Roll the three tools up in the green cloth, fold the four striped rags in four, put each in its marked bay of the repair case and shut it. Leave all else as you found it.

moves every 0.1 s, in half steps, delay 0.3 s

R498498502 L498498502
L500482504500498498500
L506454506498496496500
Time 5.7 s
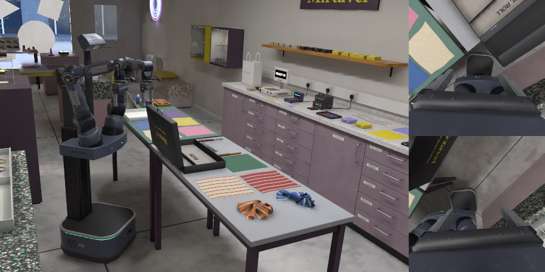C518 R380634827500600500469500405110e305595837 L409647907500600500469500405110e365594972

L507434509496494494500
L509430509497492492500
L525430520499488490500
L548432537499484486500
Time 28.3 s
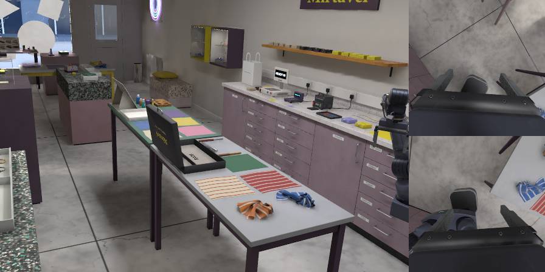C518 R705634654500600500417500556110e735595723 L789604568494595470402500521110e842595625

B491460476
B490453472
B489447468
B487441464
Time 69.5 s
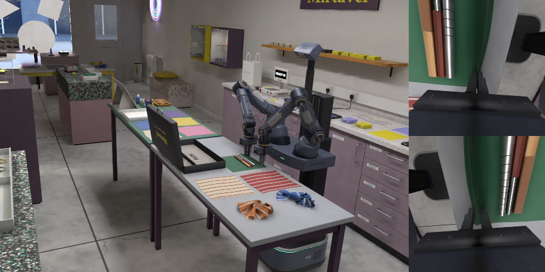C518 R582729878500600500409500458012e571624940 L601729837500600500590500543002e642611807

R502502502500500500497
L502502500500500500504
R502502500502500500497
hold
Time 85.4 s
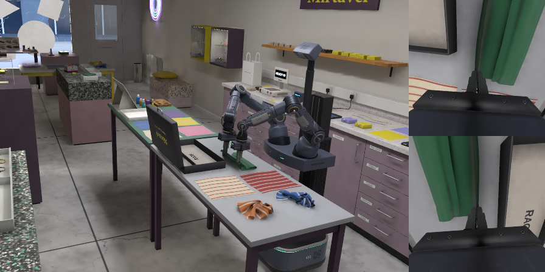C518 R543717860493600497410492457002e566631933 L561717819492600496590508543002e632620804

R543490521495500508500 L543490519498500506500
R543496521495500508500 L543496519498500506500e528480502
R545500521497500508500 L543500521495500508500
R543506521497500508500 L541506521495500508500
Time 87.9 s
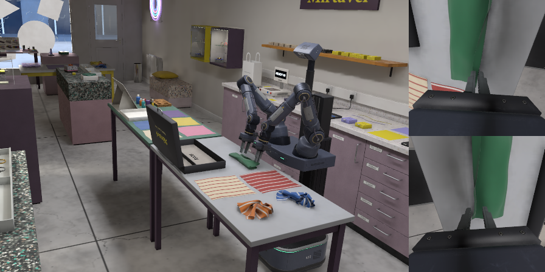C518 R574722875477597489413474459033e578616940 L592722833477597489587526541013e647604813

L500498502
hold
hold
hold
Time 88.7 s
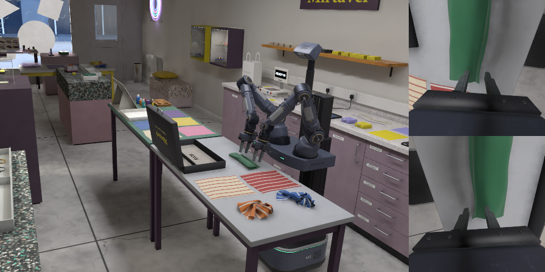C518 R574722875478597490412476459036e577616941 L592722833478597490588524541036e647605813

R519510489509500481500 L511510521509500481500
R518514493507500484500 L511514519507500486500
R518516497505500488500 L511516515505500490500
R516516501503500492500 L509518511505500492500
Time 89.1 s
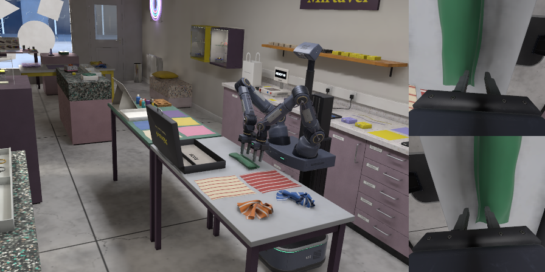C518 R577724872492600496410491458036e574619938 L593723837492600496590509543036e644608810

R516516503502500496500 L511518509502500494500
R518514505502500498500 L514516507502500496500
R522508507 L517510509
R521502509 L519506509
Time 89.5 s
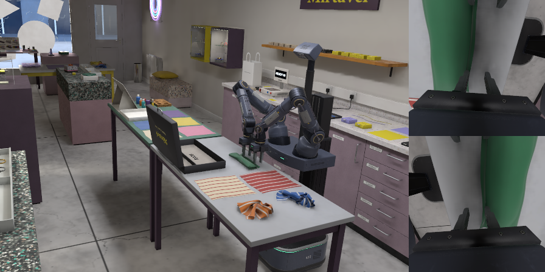C518 R580727872499600499410499457036e570624936 L595727840499600500590501543036e640611809

R521498511 L521500509
R521496511 L519496509
R517492509 L516492507
R512488505 L512488507
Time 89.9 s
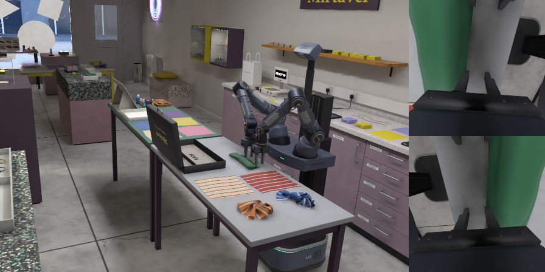C518 R584729873500600500410500457036e570624934 L598729842500600500590500543036e639612809

R508488505 L508488505
R506490502 L506490502
L504494500
R502496500
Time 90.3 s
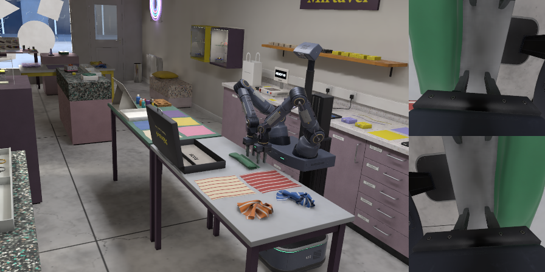C518 R587727875500600500410500457036e572622935 L601727843500600500590500543036e641610810

hold
hold
R494482496500500500540 L494480498500500500540
R483464489500500500540 L483464491500500500540
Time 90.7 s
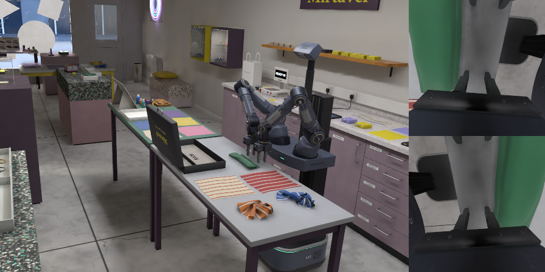C518 R588726875500600500410500457036e573621936 L601726843500600500590500543036e642609810

R463458479500500500540 L463458481500500500540
R446466470500500500536e492512505 L446466472500500500540
R434478465e482522495 L436478468500500500528
R432488465e481526487 L434488463
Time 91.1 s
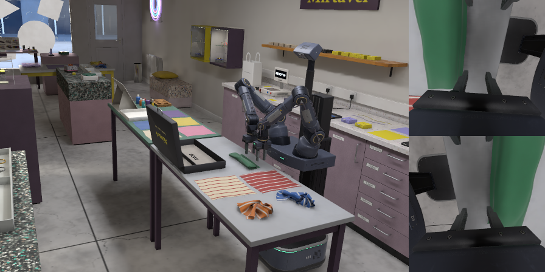C518 R585721873500600500410500457053e574620937 L599722842500600500590500543047e644608809

R446494472 L446494470
R465496482 L463496481
R483496491 L483496491
hold
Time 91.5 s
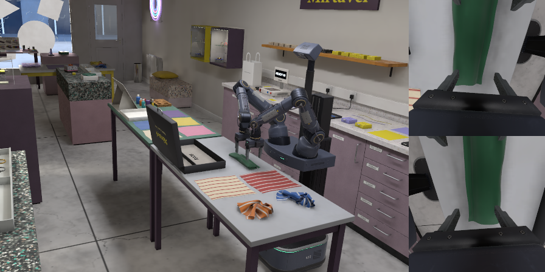C518 R573718867500600500410500457082e571623937 L587718836500600500590500543082e642611807

R500500500
hold
L500502500
R500508500 L498508500
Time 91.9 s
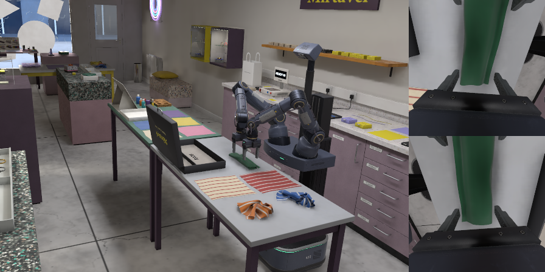C518 R568717864500600500410500457082e570625935 L582717833500600500590500543082e640613806

R496518498 L494518498
R496526498 L492526497
R496528498 L494528498
R498530498 L496530498
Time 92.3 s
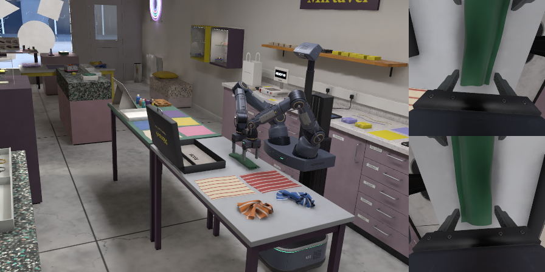C518 R567718864500600500410500457082e570625935 L581718833500600500590500543082e639613806

R500528500 L500528498
R502526500 L502526500
R502520500 L502520502
R502514502 L502514502
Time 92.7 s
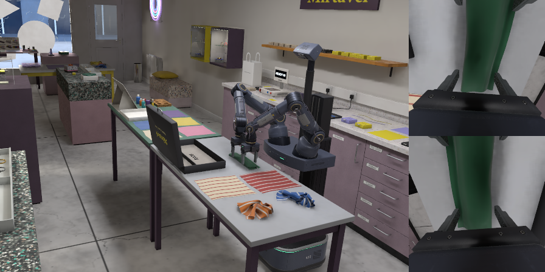C518 R566725864500600500410500457082e568628933 L580725832500600500590500543082e635617805

R502508500 L502508500
hold
R502502500 L502502500
R504502502 L504502502
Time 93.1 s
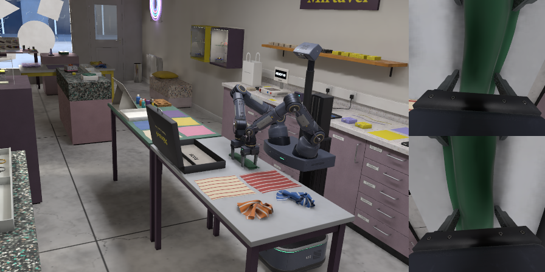C518 R566729864500600500410500457082e566630931 L580729832500600500590500543082e633619805

R508502505 L506502502
R510502505 L510502505
R512502507 L514500505
R514502507 L514502505
R514502507 L514502505
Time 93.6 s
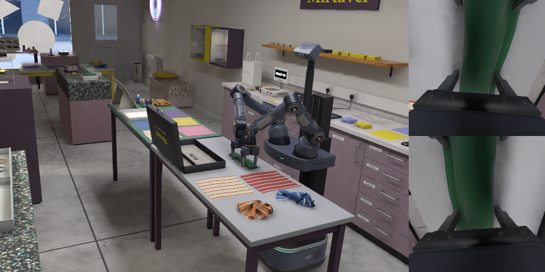C518 R567729864500600500410500457081e566630931 L580729832500600500590499543082e632619805

R510502505 L512502505
R508502505 L508502505
hold
hold
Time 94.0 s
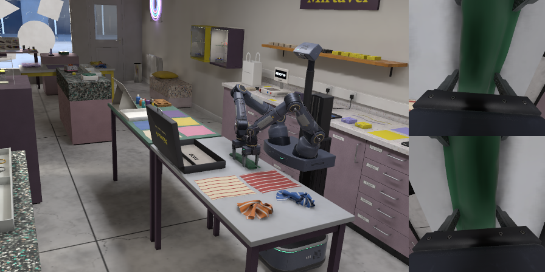C518 R569729865500600500410500457081e567630932 L582729833500600500590500543082e633618806

hold
R502498502 L504498502
R502496502 L502496500
R500494500 L500492500
R498492498 L498490500
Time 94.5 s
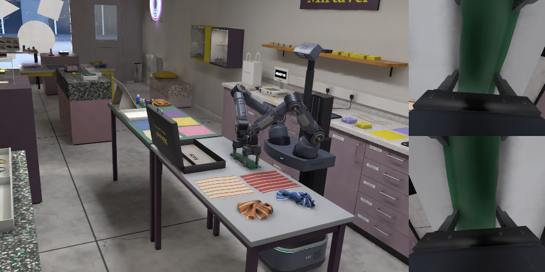C518 R569729865500600500410500457081e567629932 L583729834500600500590499543082e634618806

R498492498
hold
hold
hold
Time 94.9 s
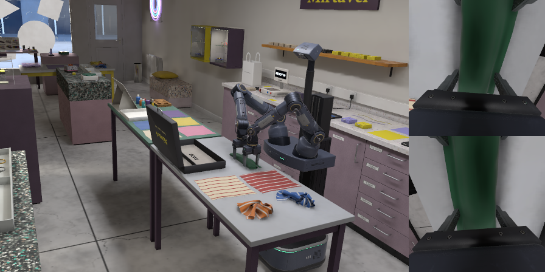C518 R569728865500600500410500457082e567629932 L583728834500600500590500543082e634617806

R498500500500500500497e494508504 L498498498500500500497
R494500498 L494498496
R492500497 L492500497
R494498498500500500497 L496500498500500500497
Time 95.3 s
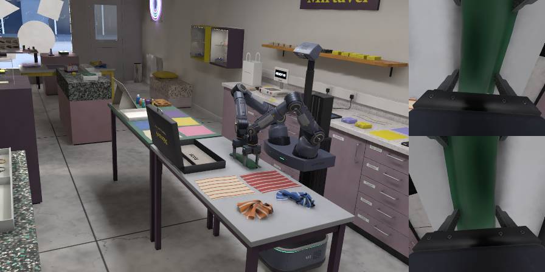C518 R569728865500600500410500457082e567629932 L582728834500600500590500543082e634617806

hold
R502500500500500500497 L502498500500500502497
hold
R502500500500500500497 L500498500498500500497
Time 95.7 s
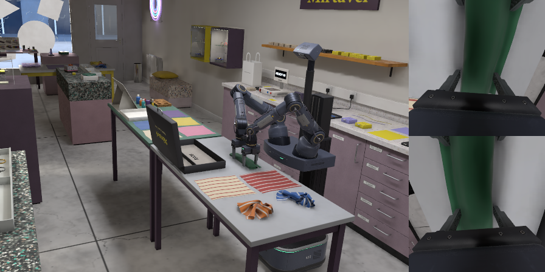C518 R567728864500600500410500457076e566630932 L581728833500600500590500543077e634618806

hold
R502498502500500500497 L502500500500500500497
R502498502
R502498500500500500497 L502498502500500500497
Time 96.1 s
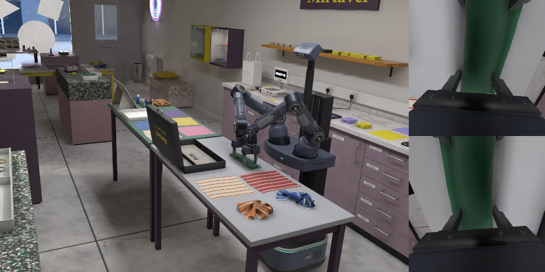C518 R567728864500600500410500457070e566630932 L581728833500600500590500543071e634617806

hold
R502500500500500502497 L502500500500500500497
L502500500
R502498500500500500497 L502500500500500500497
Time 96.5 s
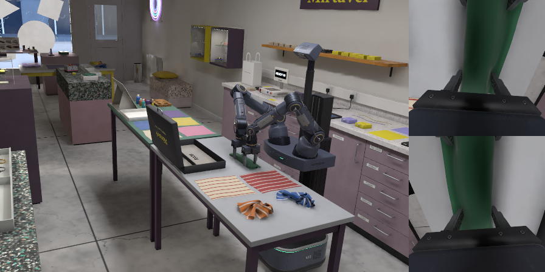C518 R567728864500600500410500457064e566630932 L581728833500600500590500543065e634617806

L502500500
R502498502500500500497 L502500500500500500497
hold
R500500500500500500497 L502498500500500500497
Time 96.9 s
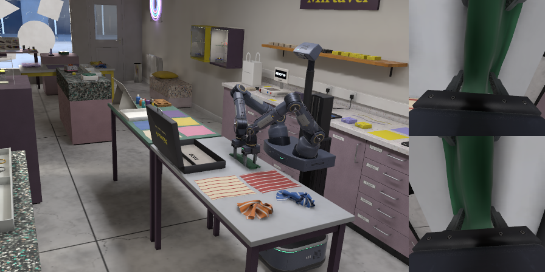C518 R567728864500600500410500457058e567630932 L581728833500600500590500543059e634618806

R500500500
R502498500500500500497 L502498500500500500497
hold
R502498502500500500497
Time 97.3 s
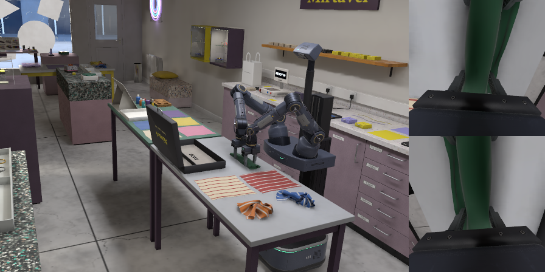C518 R567728864500600500410500457052e566630932 L581728833500600500590500543053e634618806

hold
hold
hold
hold
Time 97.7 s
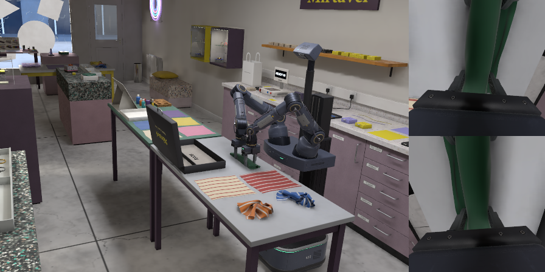C518 R567728864500600500410500457047e566630932 L581728833500600500591500542053e634618806

hold
hold
hold
hold
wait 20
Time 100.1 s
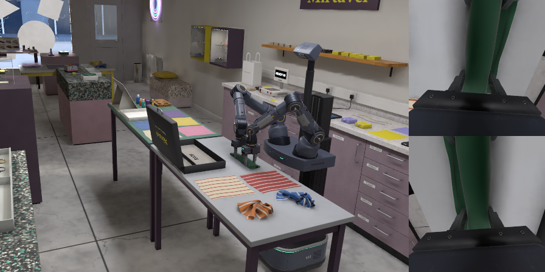C518 R567728864500600500410500457047e566630932 L581728833500600500591500542053e634618806

hold
hold
hold
hold
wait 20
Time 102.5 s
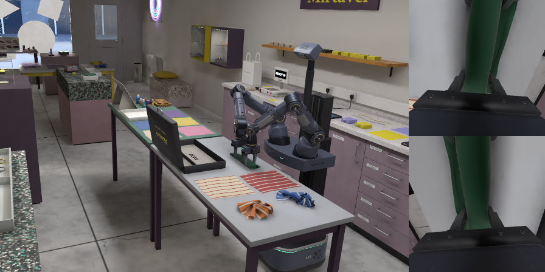C518 R567728864500600500410500457047e566630932 L581728833500600500591500542053e634618806

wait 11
R500486500498500504497 L498486498498500504497
R496472498495500508500 L494472498495500508500
R490464495493500514500 L490464495493498516500
R488466493491500517500 L486466493491498519500
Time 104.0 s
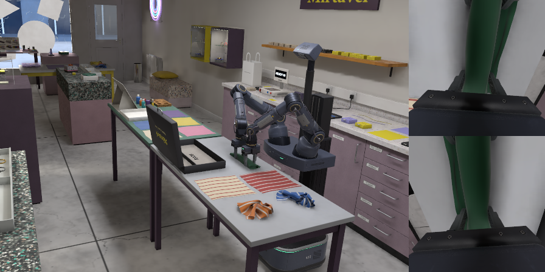C518 R567728864500600500410500457047e566630932 L581728833500600500591500542053e634618806

R487474491491500521497 L486474493491500519497
R486484493493500518500 L488482495493500516500
R494494498495500508497 L496494498495500508497
L498498500
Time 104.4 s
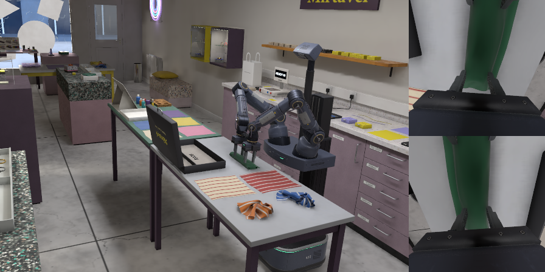C518 R565722863491600496410490458044e570625934 L579722831491599496590510542050e638613808

R502498502500500500497 L502500502500500500497
hold
R504498500500500500497 L502498500500500500497
hold
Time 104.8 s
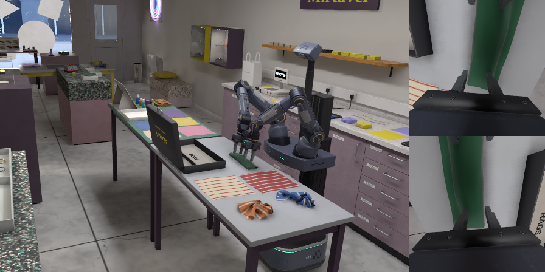C518 R563720862484598492411482458038e572622934 L577720831484598492589518542044e640611810

R502498500500500500497 L502498500500500500497
hold
R500500502500500500497 L502500502500500500497
L502500502
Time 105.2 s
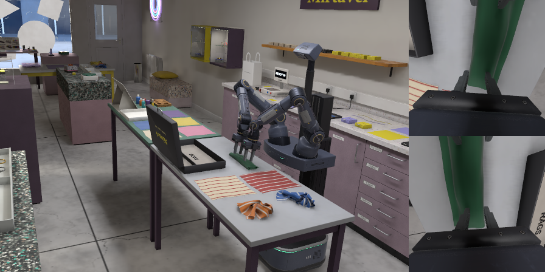C518 R563720862484598492411482458032e572622934 L577720831484598492589518542038e640611810

R502498502500500500497 L502500500500500500497
R502498500 L502498500
R502498500500500500497 L502498500500500500497
hold
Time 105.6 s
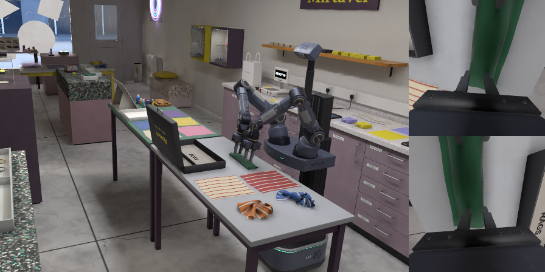C518 R563720863484598492411482458026e572622934 L577720831484598492589518542032e640611810

R502498500500500500497 L502498500500500500497
hold
R502500500500500500497 L502498502500500500497
L502500502
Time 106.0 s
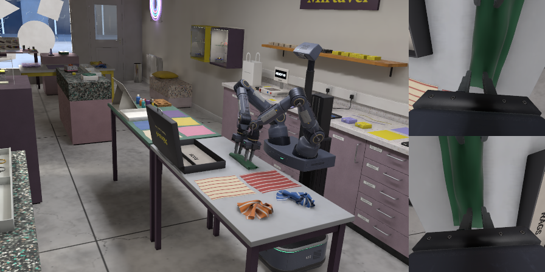C518 R563720863484598492411482458020e572622934 L577720831484598492589518542026e640611810

R502498502500500502497 L502500500500500502497
hold
R502498500500500500497 L502498500500500500497
hold
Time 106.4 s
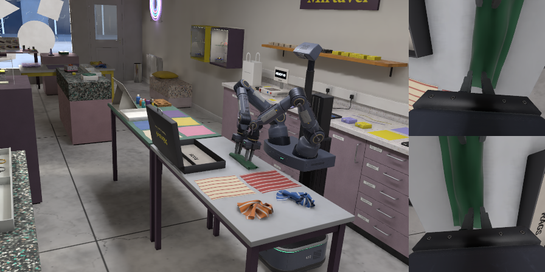C518 R563720862484598492411482458014e572622934 L577720831484598493589517542020e640611810

R502500500500500500497 L500500502500500500497
hold
L502498500500500500497
hold
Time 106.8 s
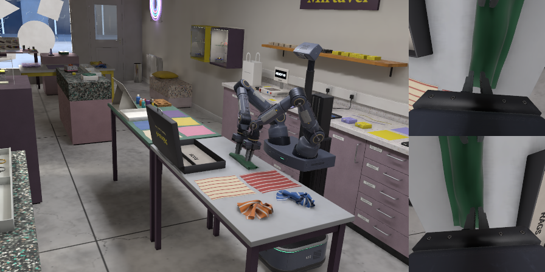C518 R563720862484598492411482458006e572622934 L577720831484598493589518542014e640611810

R502498502500500500524 L502496500500500500518
R502482504502500496500 L504484500502500496500
R501464508505500490500 L508466499505500492500
R495444514507500486500 L509448493505500488500
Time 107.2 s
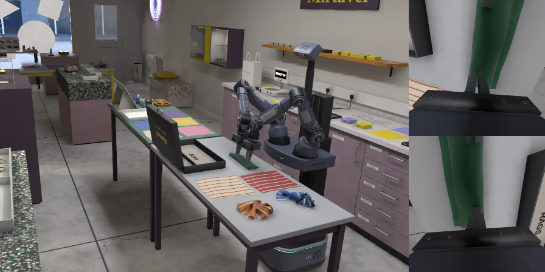C518 R563720862483598492411482458000e572622934 L577720831484598493589518542006e640611810

R487434519507500486500 L507436486505500486500
R476430524505500488500 L501430482507500488500
R472432526505500490500 L498430476505500490500
R472438526505500492500 L497436478505500492500
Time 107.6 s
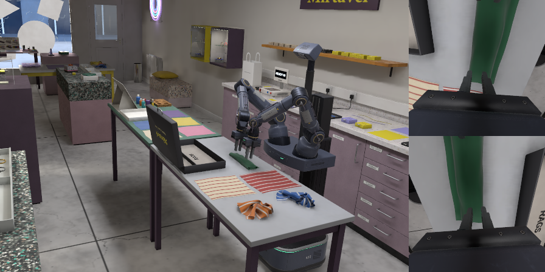C518 R563713864489599495410488458024e573620937 L578714830489599495590512542024e643609808

R474448522502500494500e503498518 L497444480502500494500
R479456517502500494500 L497454484502500494500
R483464515 L497464486
R491478509502500498500 L501480492
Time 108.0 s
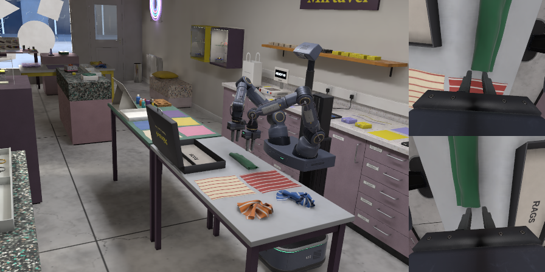C518 R557699869497600499410497457024e576617943 L578699825497600499590504543024e648608806

L502490498500500498500
hold
L500500500500500500500
L502500500
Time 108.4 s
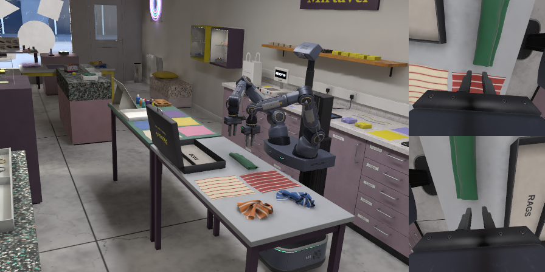C518 R554692872500600500410500457024e577617945 L577692822499600500590501543024e650607806

hold
hold
R502500498
hold
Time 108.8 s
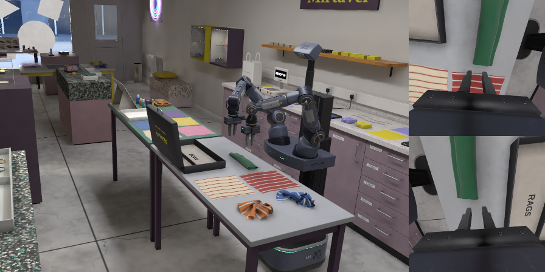C518 R553692872500600500410500457024e577617945 L577692822500600500591500543024e649607806

hold
R502498502
hold
B500502500
B500508500
B500519500
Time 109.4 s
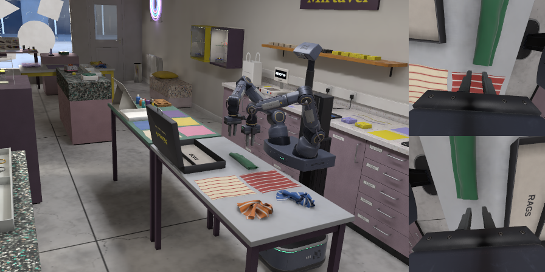C518 R554692872500600500410500457024e577617945 L577692822500600500590500543024e649607806

R504498496 B500531500
B501542500
B501551499
B501559499
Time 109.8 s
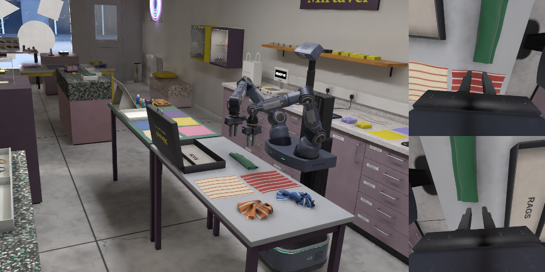C518 R555692870500600500410500457024e578617942 L578692820500600500590500543024e651607803

B501565499
B501568500
B501567500
B501565500
